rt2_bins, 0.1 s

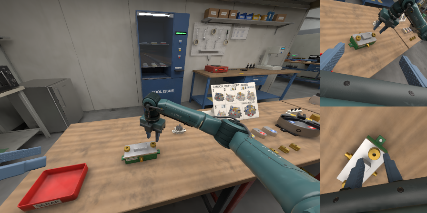R 522 -69 116, 8 0 -100, -62 -78 -5, 38. L 352 241 276, 54 -75 -39, -67 -66 34, 110. Base. Camera 119 -19 505, 87 -19 -46, -21 -98 0

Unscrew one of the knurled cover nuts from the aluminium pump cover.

0 129 128 127 129 133 123 167 128 128 128 128 128 128 0 128 128 128
